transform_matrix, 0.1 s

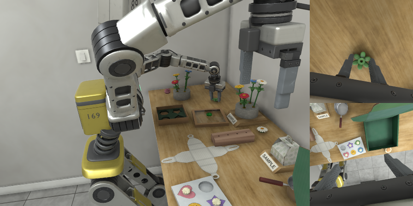R 323 -461 1243, 0 0 -100, 0 -100 0, 110. L 580 366 821, 12 12 -99, 68 -74 -1, 37. Base. Camera 80 -827 1418, 9 90 -43, 99 -14 -9
right matrix: 1.000 0.000 0.000 0.323 0.000 -1.000 0.001 -0.461 0.000 -0.001 -1.000 1.243; gripper: 0.110
left matrix: 0.727 0.675 0.121 0.580 0.665 -0.737 0.118 0.366 0.169 -0.005 -0.986 0.821; gripper: 0.037
base: 0.000 0.000 0.000

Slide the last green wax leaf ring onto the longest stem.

left matrix: 0.722 0.682 0.118 0.568 0.669 -0.731 0.131 0.369 0.175 -0.016 -0.984 0.854; gripper: 0.036
